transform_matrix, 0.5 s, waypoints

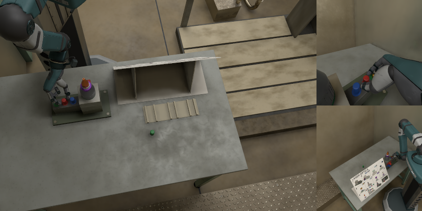R 149 -347 98, 50 -28 -82, -48 -88 0, 14, tips 16 26 125, 16 67 125, 7 44 64. Base. Camera 605 -679 1296, -7 36 -93, 93 37 8
matrix: 0.718 -0.480 0.504 0.149 -0.394 -0.877 -0.275 -0.347 0.575 -0.001 -0.818 0.098; gripper: 0.014; thumb: 0.016 0.026 0.125; index: 0.016 0.067 0.125; middle: 0.007 0.044 0.064
base: 0.000 0.000 0.000

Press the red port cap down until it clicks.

matrix: 0.751 -0.454 0.479 0.149 -0.380 -0.891 -0.248 -0.348 0.539 0.005 -0.842 0.111; gripper: 0.015; thumb: 0.015 0.026 0.124; index: 0.015 0.067 0.125; middle: 0.007 0.044 0.072
